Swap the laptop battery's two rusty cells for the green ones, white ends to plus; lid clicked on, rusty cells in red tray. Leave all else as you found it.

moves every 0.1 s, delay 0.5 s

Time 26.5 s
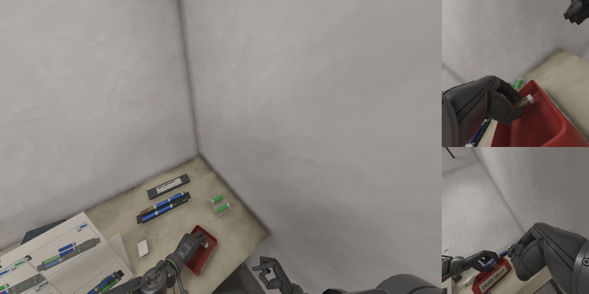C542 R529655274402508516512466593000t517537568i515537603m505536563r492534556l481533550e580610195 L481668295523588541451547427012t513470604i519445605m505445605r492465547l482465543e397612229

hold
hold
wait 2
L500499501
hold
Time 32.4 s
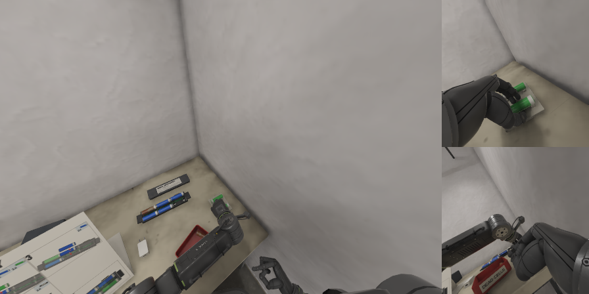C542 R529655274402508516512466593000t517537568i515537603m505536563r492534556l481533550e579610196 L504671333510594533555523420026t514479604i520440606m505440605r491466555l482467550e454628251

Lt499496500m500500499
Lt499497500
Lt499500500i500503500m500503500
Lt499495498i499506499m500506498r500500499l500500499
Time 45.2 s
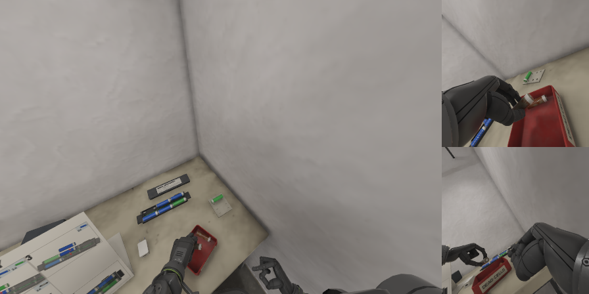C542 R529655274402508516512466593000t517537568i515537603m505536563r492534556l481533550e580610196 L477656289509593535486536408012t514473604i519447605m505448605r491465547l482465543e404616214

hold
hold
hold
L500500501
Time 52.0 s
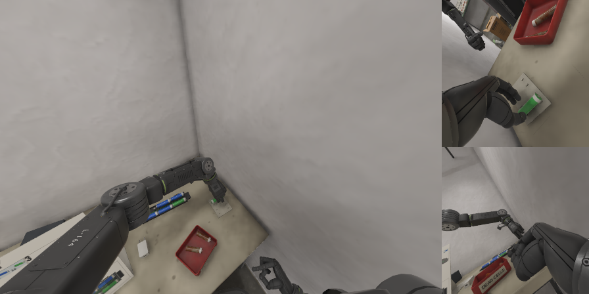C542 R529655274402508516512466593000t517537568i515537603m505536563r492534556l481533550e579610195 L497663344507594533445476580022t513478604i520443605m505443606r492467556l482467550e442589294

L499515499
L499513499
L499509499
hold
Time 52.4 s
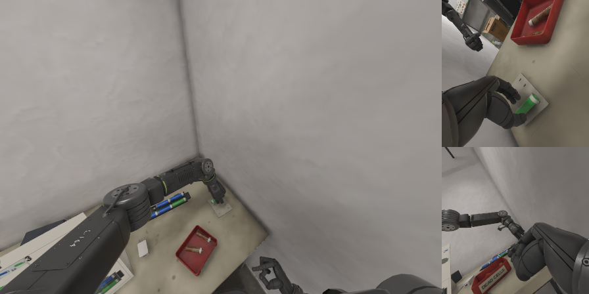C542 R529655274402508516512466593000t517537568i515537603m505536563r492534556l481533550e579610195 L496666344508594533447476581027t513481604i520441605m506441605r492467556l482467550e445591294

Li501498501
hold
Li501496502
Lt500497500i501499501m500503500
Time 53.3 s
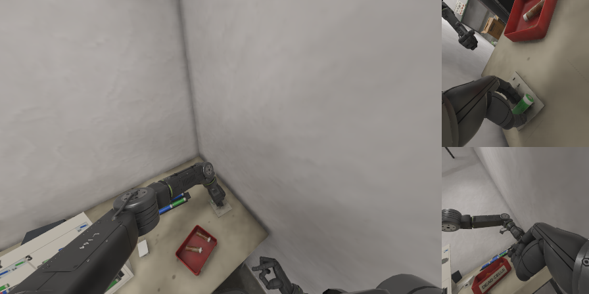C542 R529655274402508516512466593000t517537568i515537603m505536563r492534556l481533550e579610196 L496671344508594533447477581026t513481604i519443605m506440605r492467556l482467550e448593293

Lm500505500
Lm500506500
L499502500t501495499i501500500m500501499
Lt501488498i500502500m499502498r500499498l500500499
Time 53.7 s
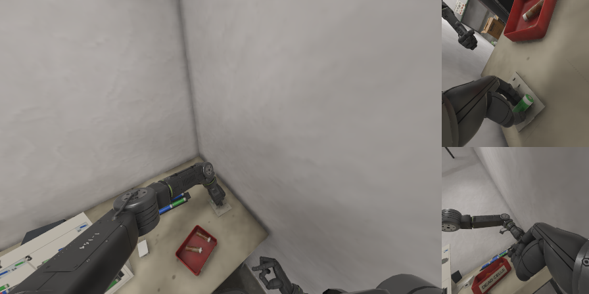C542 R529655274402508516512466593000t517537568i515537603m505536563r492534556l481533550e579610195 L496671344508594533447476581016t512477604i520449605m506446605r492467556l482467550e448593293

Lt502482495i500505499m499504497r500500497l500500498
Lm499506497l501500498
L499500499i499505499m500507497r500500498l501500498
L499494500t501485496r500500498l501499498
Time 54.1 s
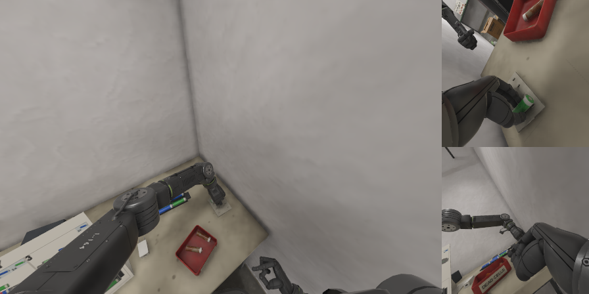C542 R529655274402508516512466593000t517537568i515537603m505536563r492534556l481533550e579610195 L496671344508594533447476581015t512479604i519449604m506451606r492467556l482467550e448593293

L499487500r500500498l500500498
L499478499t501488497m500506497r500500498l500500498e482489506
L498473497500498498500t501491497i500505498r500500498l500500498e474487505
L493475492500489494500t501490497r500500498
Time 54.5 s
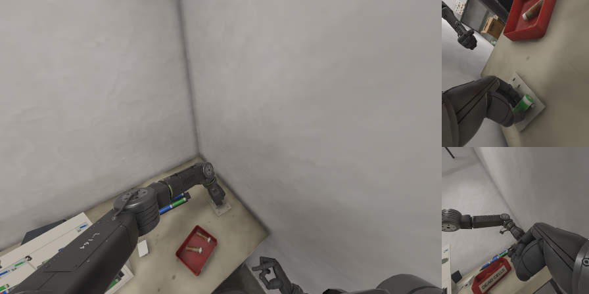C542 R529655274402508516512466593000t517537568i515537603m505536563r492534556l481533550e579610195 L496671344508594533447476581012t513475604i520450605m505450605r492466553l482467548e449593293

L488479487500478490500t501488496i499506498r500500498l500499498
L483484482500469486500t501486496m499507497r500499498
L481486479500465483500t501485496i499506498
L480488479500463482500l500499499
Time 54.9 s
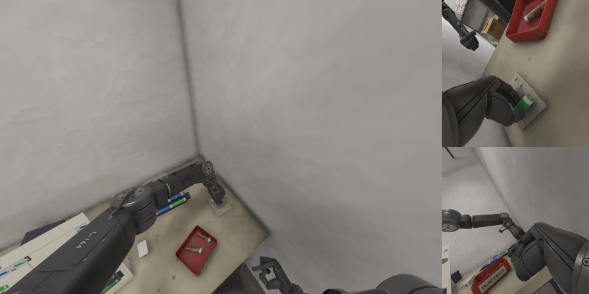C542 R529655274402508516512466593000t517537568i515537603m505536563r492534556l481533550e579610195 L496668344508594533447476581012t513475604i519449605m506450605r492466551l482467546e446592293

L479489481500462482500t501486496r499499499e442505464
L477491484500462482500e449503464
L475493487500463482500
L473494490501463482500
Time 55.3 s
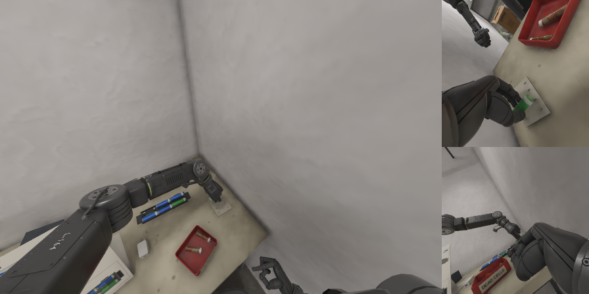C542 R529655274402508516512466593000t517537568i515537603m505536563r492534556l481533550e579610195 L492660340509593536426482565012t513475604i519450605m506450605r492466548l482466544e423591289

L471495493501463482500
L470496495501463481500
L469497498501463481500
L467499501502463482500
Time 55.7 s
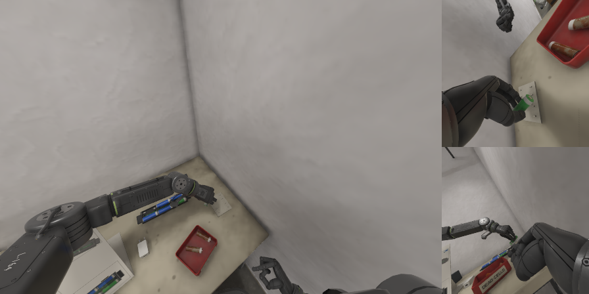C542 R529655274402508516512466593000t517537568i515537603m505536563r492534556l481533550e580610195 L486656335510591540405497531012t513475604i520450605m505450605r491465547l482465543e408592280

L465500504502462483500
L462502505501462485500
L460503505500461486500
L458505504499460488500
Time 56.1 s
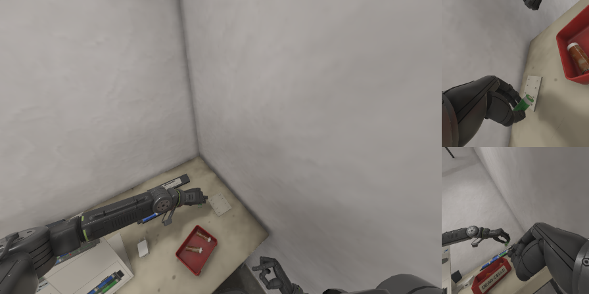C542 R529655274402508516512466593000t517537568i515537603m505536563r492534556l481533550e580610195 L476654333511588546404521483012t513475604i520450605m505450605r491465547l482465543e395598261

L456506503497459490500
L454508501495458492500
L453509499492458494500
L453510497489458496500e569526482
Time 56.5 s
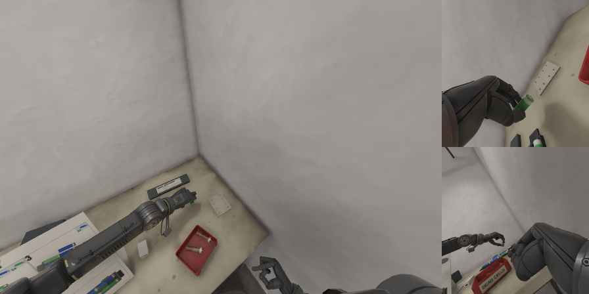C542 R529655274402509516512466593000t517537568i515537603m505536563r492534556l481533550e580610195 L466654334508586550422537449012t513475604i520450605m505450605r491465547l482465543e398610245

L453511495487459498500e563519495
L454513493484460500500e544512508
L455513493482461501500e520505519
L456512493482463501500e501500527
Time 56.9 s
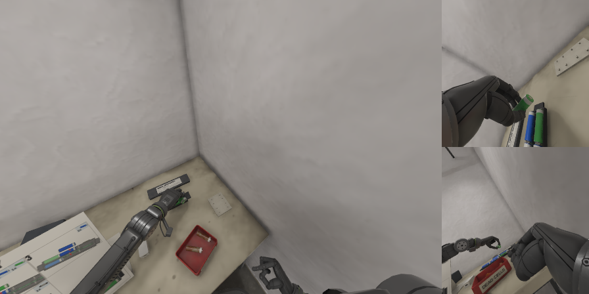C542 R529655274402508516512466593000t517537568i515537603m505536563r492534556l481533550e580610195 L449655336496588548464543418012t513475604i520450605m505450605r491465547l482465543e418626226

L457510494483465501500e499498530
L465509495486472501500e503498527
L475506496490479501500e507499522
L486504497494488501500
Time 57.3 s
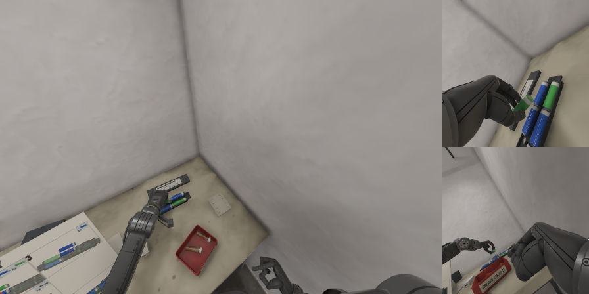C542 R529655274402508516512466593000t517537568i515537603m505536563r492534556l481533550e579610195 L435658334483593532502533406012t513475604i520450605m505450605r491465547l482465543e432630225

L494502498
L499501499498498500500t500488497m500506498r500499499
L500500499t500491497i499505498m500505498
hold
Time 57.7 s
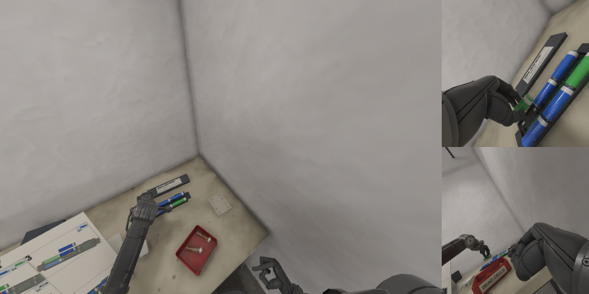C542 R529655274402509516512466593000t517537568i515537603m505536563r492534556l481533550e580610195 L419663331475597503542514410012t513475604i520450605m505450605r491465547l482465543e433630235

hold
L500501500501499498500
L500503500503498496500
L500506501504496493500e495499498
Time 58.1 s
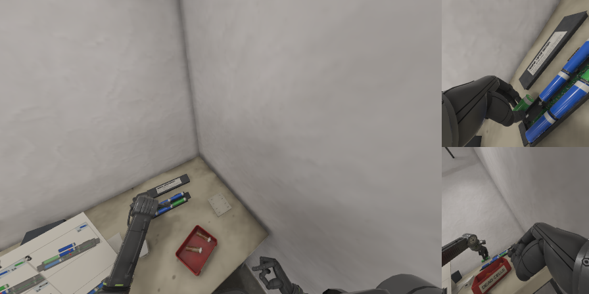C542 R529655274402508516512466593000t517537568i515537603m505536563r492534556l481533550e580610195 L416663331474597497549511414012t513475604i520450605m506450605r491465547l482465543e434630236

L500508501505495492500e490498497
L499509501504496493500e490498498
L499509500503498495500
L499508499
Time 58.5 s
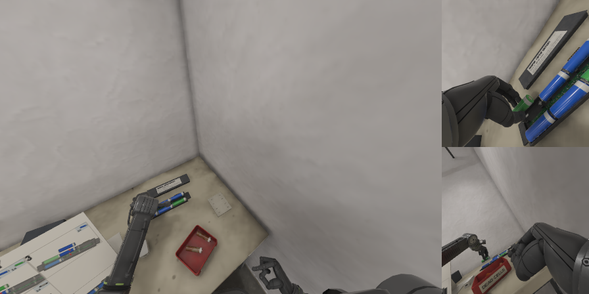C542 R529655274402508516512466593000t517537568i515537603m505536563r492534556l481533550e580610195 L416663331475597497550510414013t512476604i519450605m506450605r491464547l482465543e434630237

L500507499
L499506499500500500500
L499505499499500502500
L500505499497500504500
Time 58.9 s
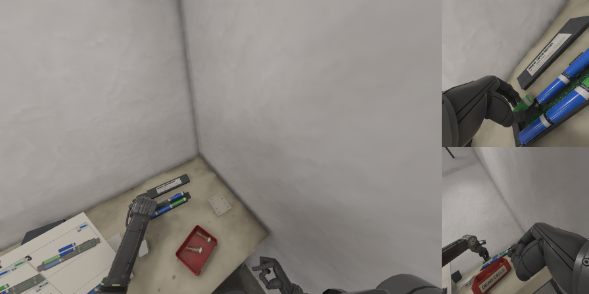C542 R529655274402508516512466593000t517537568i515537603m505536563r492534556l481533550e580610195 L417666331484599501555510417013t512476604i519450605m506450605r491464547l482465543e431629236

L501505500496500507500
L501505500496500507500
L501504500496500507500
hold
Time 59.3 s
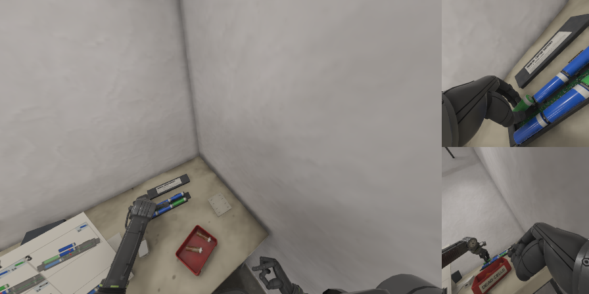C542 R529655274402508516512466593000t517537568i515537603m505536563r492534556l481533550e580610195 L416669331485599502555510417013t512476604i519450605m506450605r491464547l482465543e431630236

hold
Lt502489497m499505498
hold
hold
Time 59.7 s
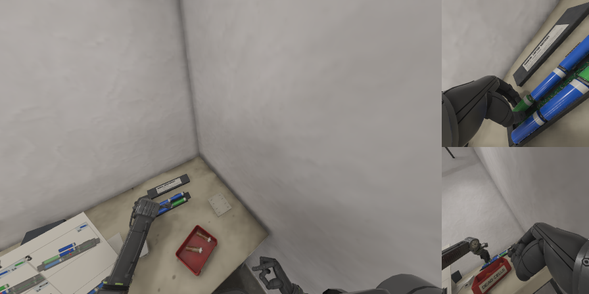C542 R529655274402508516512466593000t517537568i515537603m505536563r492534556l481533550e580610195 L416671331479598498555510417013t512476604i519450604m506450605r491464547l482465543e432630237

Lt501494499i500502499m500503499
L500501499t499500500i500501500m501500500
Lt500501500i500499500m500499500
L500500499t500502500i500498500m500498500
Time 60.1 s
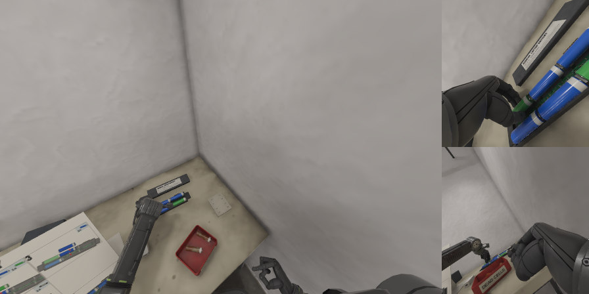C542 R529655274402508516512466593000t517537568i515537603m505536563r492534556l481533550e580610195 L416671331475597496554510417013t512476604i519450604m506450605r491464547l482465543e433629238

L500495500t500502500i500497500m500498500
L500490500
L499483500t500500499m500499500r500500501
L500479499t500499500i500498501m500497500l500501501
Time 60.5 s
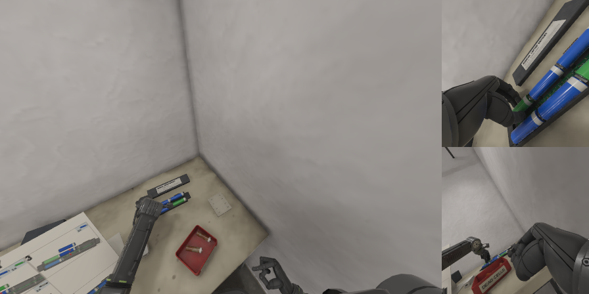C542 R529655274402508516512466593000t517537568i515537603m505536563r492534556l481533550e580610195 L416671331475597496554510416013t512476604i519450604m506450606r491464547l482465543e433629238

L500480499r500502505l500502505
L500483500r500501503l500501503
Lt501500500i500499500r500501506l501502503
Ll501501502
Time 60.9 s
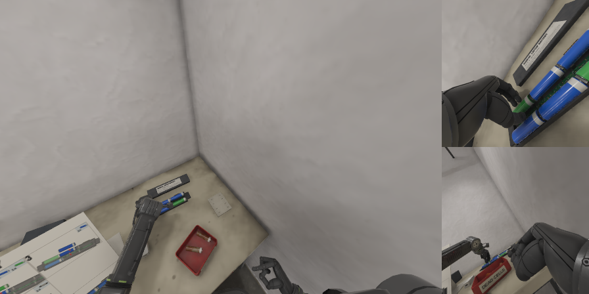C542 R529655274402508516512466593000t517537568i515537603m505536563r492534556l481533550e580610195 L416670331475597496554510416018t512478604i519447604m506447606r491464547l482465543e433629238

Lr500501504l501501502
L500499499r500500502
Ll500500501
Lr500500501l500500501
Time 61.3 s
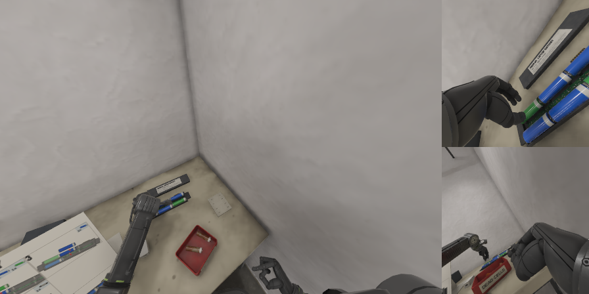C542 R529655274402508516512466593000t517537568i515537603m505536563r492534556l481533550e580610195 L416664331475597496554510417020t512477604i519445605m506444606r491466550l482467546e432629238

Ll500500501
hold
Ll500499501
hold
hold
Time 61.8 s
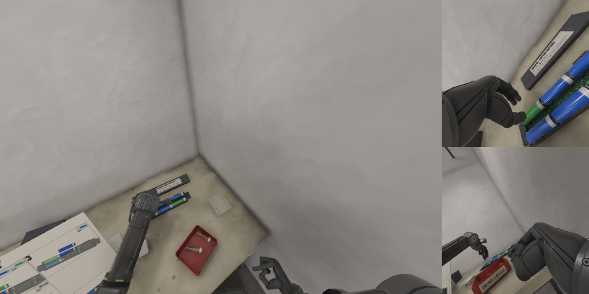C542 R529655274402508516512466593000t517537568i515537603m505536563r492534556l481533550e580610195 L416662331475597496554510417020t513477604i520444605m506444606r492466556l482467550e432629238

hold
L501500500
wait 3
L502498506504500498500t500503500i500497500m499497499
L506496514507501495500t500508500i500491500m499491499
L512494528512502490500t500514500i500486500m500486500e495497511
L516493538514503487500t500517500i500483500m500483500e491494518
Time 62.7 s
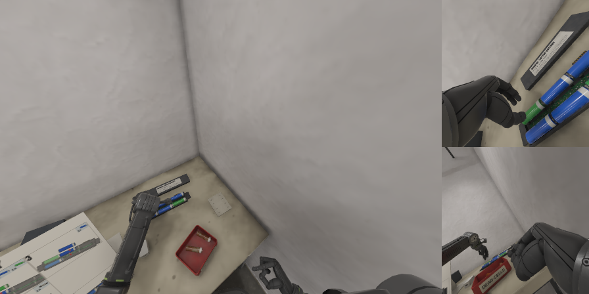C542 R529655274402508516512466593000t517537568i515537603m505536563r492534556l481533550e580610195 L417662331475597496554510417020t513477604i520444605m506444606r492466556l482467550e432629239

L520495548513504485500t500518500i500483500m500483500e492491529
L522498553510504484500m500488500e493487539
L522503554504504483500e494482548
L520507550498503483500e493477551
L515507540495503485500e496477545
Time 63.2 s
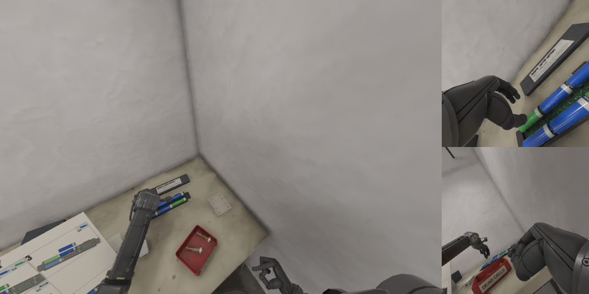C542 R529655274402508516512466593000t517537568i515537603m505536563r492534556l481533550e580610195 L419661338482598505554514417040t513487604i520434605m505434605r492466556l482467550e431628242

L511506528495502489500e496480535
L506503515497501493500e497487520
L502501506
hold
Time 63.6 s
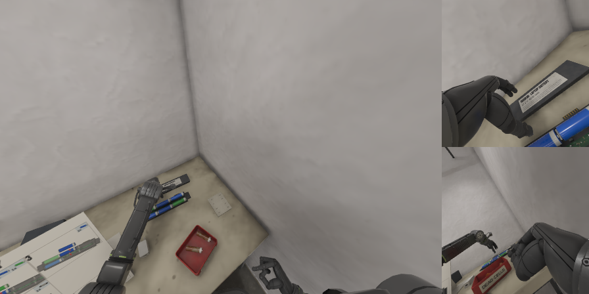C542 R529655274402508516512466593000t517537568i515537603m505536563r492534556l481533550e580610195 L426661353498599514553513416068t513501604i520420605m505420605r492466556l482467550e430625252

hold
hold
L500505499
L500511499
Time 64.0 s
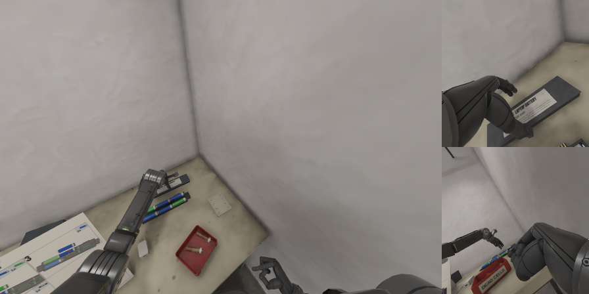C542 R529655274402508516512466593000t517537568i515537603m505536563r492534556l481533550e580610195 L431664364513599508552500414070t513502604i520420605m505419605r492466556l482467550e429618266

L500517499
L500518499
L500516499
L500513499
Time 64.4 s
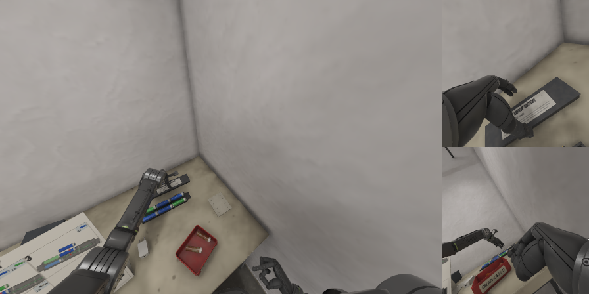C542 R529655274402508516512466593000t517537568i515537603m505536563r492534556l481533550e580610195 L431664365513599508552500414070t513502604i520420605m505419605r492466556l482467550e428618266

L500508499
L500504498
hold
hold
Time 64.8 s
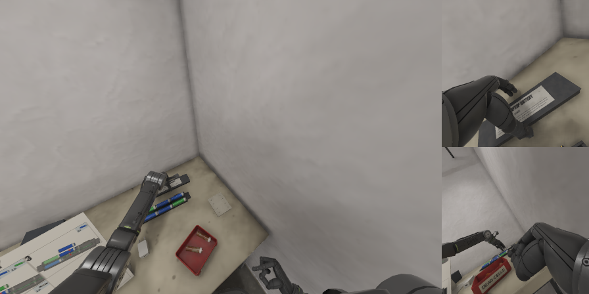C542 R529655274402508516512466593000t517537568i515537603m505536563r492534556l481533550e580610195 L431670365513599508552500414070t513502604i520420605m505419605r492466556l482467550e430618266

hold
L500499499500501500500t500496500i500502500m500503500
Lt500494500i500505500m500505500
Lt500494500
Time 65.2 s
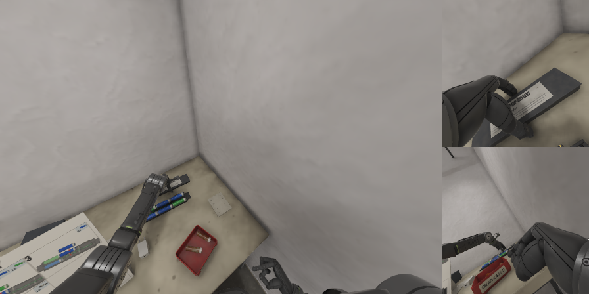C542 R529655274402508516512466593000t517537568i515537603m505536563r492534556l481533550e580610195 L431673365513599508552500414070t513502604i520420605m505419605r492466556l482467550e430618266

Lt500494500i500505500m500505500
Lt500495500i500505500m500505500
Lt500498500i500501500m500501500
Lt500489500i500504500m500504499r500500499l501500499
Lt501477498i500510500m500509499r500500497l501500498
L500498499t502469494i499515499m500514497
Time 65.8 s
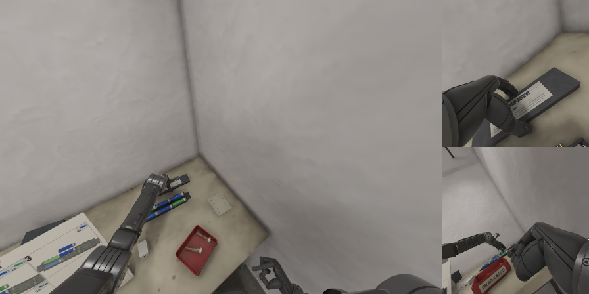C542 R529655274402508516512466593000t517537568i515537603m505536563r492534556l481533550e580610195 L431673365513599508551500414061t513497604i520424605m505423605r492466556l482467550e430618266

L500493499t502473495i499514499l500500498
L500487499t502475496i499515499r500500498l500500498
L500480499t501479497i499512500m499511499r500500498
L500477497t501484498i500509500m499509499r500500498l501500498
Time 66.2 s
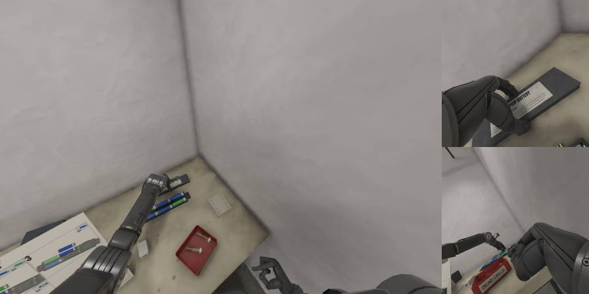C542 R529655274402508516512466593000t517537568i515537603m505536563r492534556l481533550e580610195 L431673365513599508551500414054t513493604i520426605m505426605r492466555l482467550e430618266

L500475488t500488499i500507500m500506500r500500498
L501476476t500492500i500505500m500505500r500500498l500500498
L502481460t500493500m500504500r500500498
L502489449t501490500m500505500r500499498l500499499
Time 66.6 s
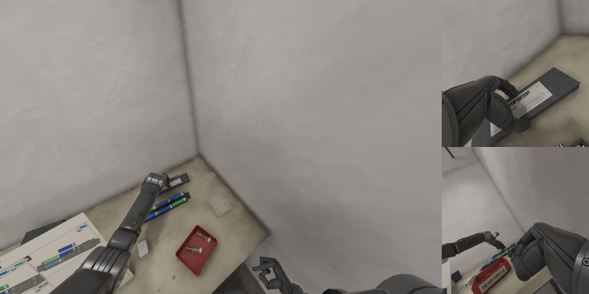C542 R529655274402508516512466593000t517537568i515537603m505536563r492534556l481533550e580610195 L431670365513599508551500414052t513492605i520427605m506427605r492466552l482467547e430618266

L502497446t501484499i499508500m500508499l500499499
L502502449t502476496i499511499m500511498e487511455
L502505460t502476496i499512499m500512498r500499499l500499499
L502505471
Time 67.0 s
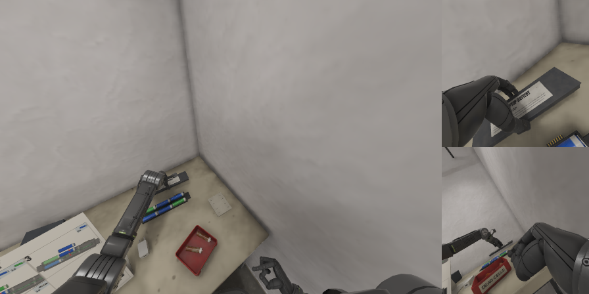C542 R529655274402508516512466593000t517537568i515537603m505536563r492534556l481533550e580610195 L431662360513599508551500414054t513493605i520427605m505427605r492467550l482467545e427619262

L501504484t501479497i499511499m499510498
Lt501483498i499509500m499508499r500499499
Lt501487499i500507500m500507499
Lt500489499i500505500m500505499
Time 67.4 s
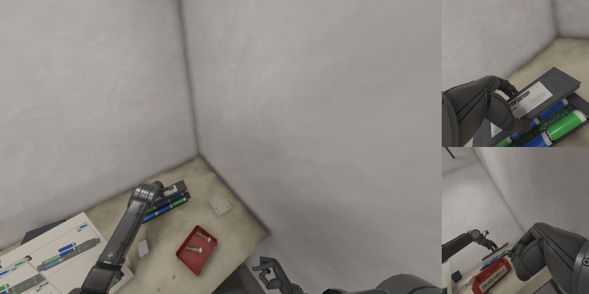C542 R529655274402508516512466593000t517537568i515537603m505536563r492534556l481533550e580610195 L432661343513599509551501414052t513492605i520427605m506427605r492466548l482466544e423625247

Lt500490499
Lt500491499
Lt500490500
Lt500489500m500505500
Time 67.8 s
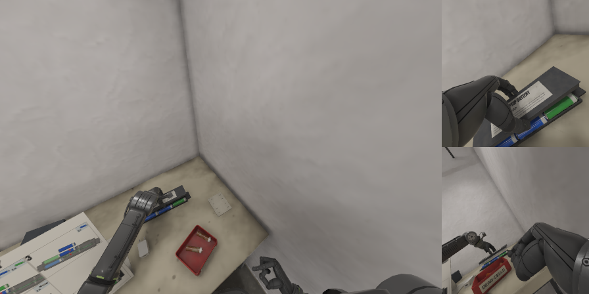C542 R529655274402508516512466593000t517537568i515537603m505536563r492534556l481533550e580610195 L432662338513599508551500414053t513493605i519427605m505427605r492464547l482465543e422626240

hold
L500500499t501485499i500507500m500506500
L501504497t501483498i499508500m500508499
L502509495500501500500t501482498i499509500
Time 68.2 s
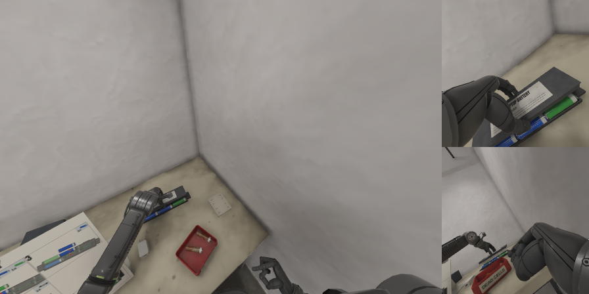C542 R529655274402508516512466593000t517537568i515537603m505536563r492534556l481533550e580610195 L432662338514599508551500414053t513494604i520427605m505427605r492464547l482465543e422626240

L502512495t501483498
L502512496t501485499i500508500
L501510497
L501509498t501486499m500507499
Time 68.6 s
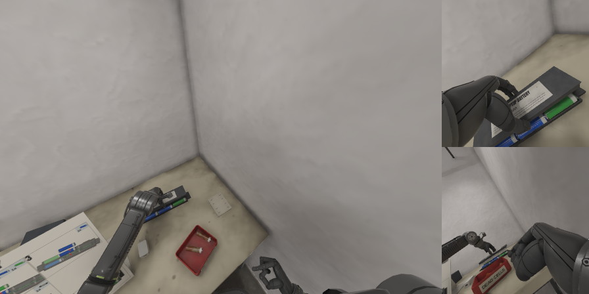C542 R529655274402508516512466593000t517537568i515537603m505536563r492534556l481533550e580610195 L432662337513599508551500414053t513493605i520427605m505427605r492464547l482465543e422626240

L500507499i499507500
L500506499
L500506499
L500506499
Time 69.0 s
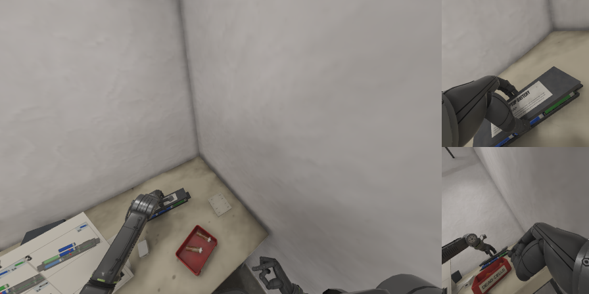C542 R529655274402508516512466593000t517537568i515537603m505536563r492534556l481533550e580610195 L433666336514599508550500414053t513493605i520427605m505427605r492464547l482465543e422626238

hold
hold
hold
Lt501477497i500512500m500511499
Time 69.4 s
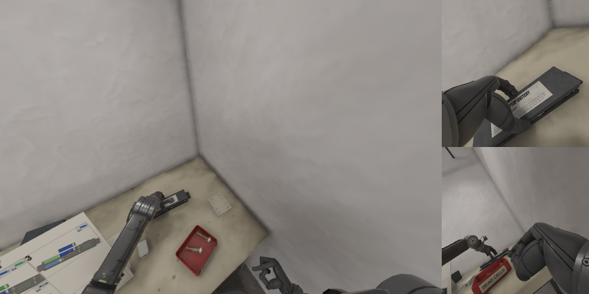C542 R529655274402508516512466593000t517537568i515537603m505536563r492534556l481533550e580610195 L433669336514599508550500414053t513493605i519427605m506427605r492464547l482465543e423626238

Lt502468493i499517499m499516497
L500501500t502467493
L501503500t502467492i499517498m499516497
L501505500
L501507500
L500509500500500500500
L501510500
L501511500
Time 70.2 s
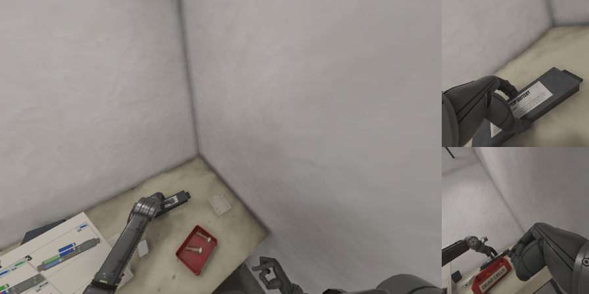C542 R529655274402508516512466593000t517537568i515537603m505536563r492534556l481533550e580610195 L433670336514599508550500414052t513492605i520427605m505427605r492464547l482465543e423627238

hold
hold
hold
L500505500
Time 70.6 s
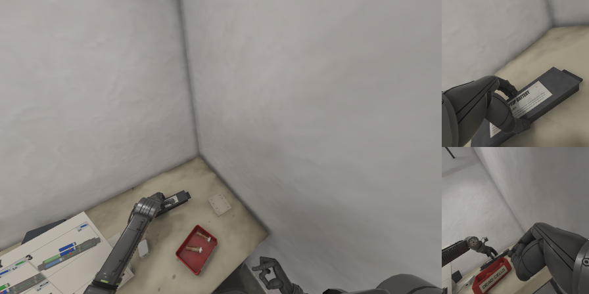C541 R529655274402508516512466593000t517537568i515537603m505536563r492534556l481533550e579610196 L433671337513599509550501414051t513492604i520428605m505428605r492464547l482465543e423627239

L500500499
L500495499
L500492499
L500492499
hold
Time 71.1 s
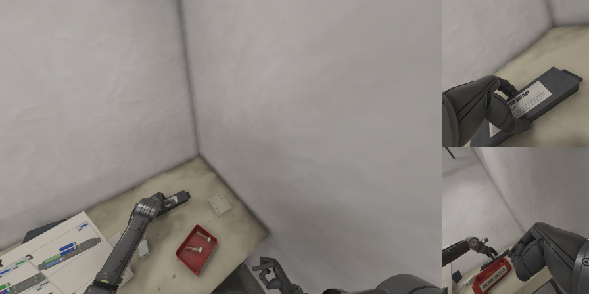C541 R529655275402508516512466593000t517537568i515537603m505536563r492534556l481533550e579610196 L433671337513599509550501414051t513492604i520428605m505428605r492464547l482465543e423627239

hold
hold
hold
L500501500
